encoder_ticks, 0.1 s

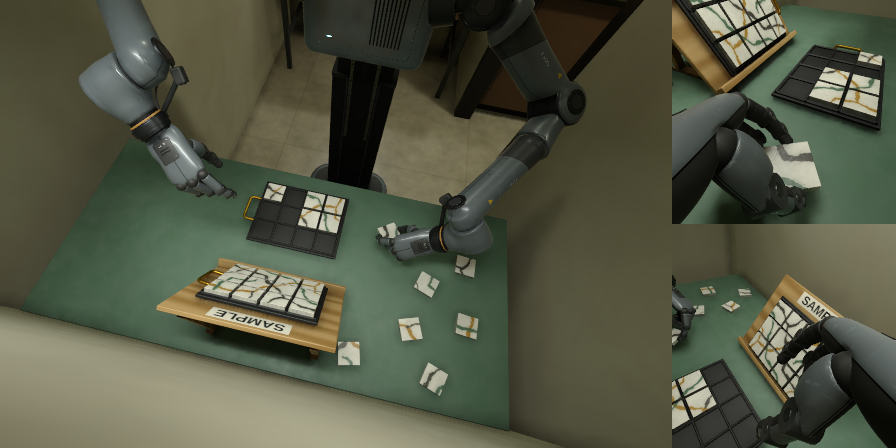R joints 57 95 -59 122 119 -44 5, 503 -207 278, -27 32 -91, 83 56 -4, 42, tips 17 6 124, 27 86 125, 6 44 75, -13 40 66. L joints 13 59 -34 105 98 -57 -15, 429 177 44, -46 -35 -81, -68 73 8, 30, tips 15 -14 123, 26 -76 125, 6 -44 68, -13 -40 60. Torso joints 774. Base. Camera 797 70 825, -42 -5 -91, -23 97 5
2698,3129,1377,3432,3399,1544,2104,42,17,6,124,27,86,125,6,44,75,-13,40,66,2191,2719,1656,3247,3164,1402,1874,30,15,-14,123,26,-76,125,6,-44,68,-13,-40,60,774,0,0,2048

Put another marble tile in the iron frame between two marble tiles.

2698,3130,1377,3432,3399,1544,2103,42,17,7,124,27,86,125,6,44,75,-13,40,66,2164,2730,1637,3356,3062,1493,2070,15,19,-29,121,25,-60,122,6,-44,66,-13,-41,58,774,0,0,2048
